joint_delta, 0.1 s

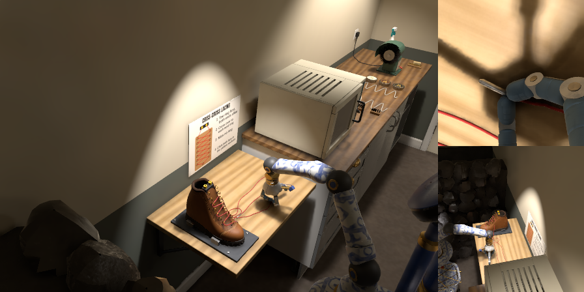R joints 40 37 25 78 -29 70 -82, 528 -273 806, -7 -21 -98, 28 93 -22, 61, tips 0 -98 135, 8 -1 131, -9 0 131. Torso joints 329. Base. Camera 121 1125 2038, 38 -75 -54, -87 -48 5

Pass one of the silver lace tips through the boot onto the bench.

R500493502485505520492485t500501500i494500497m507499496 B500500500
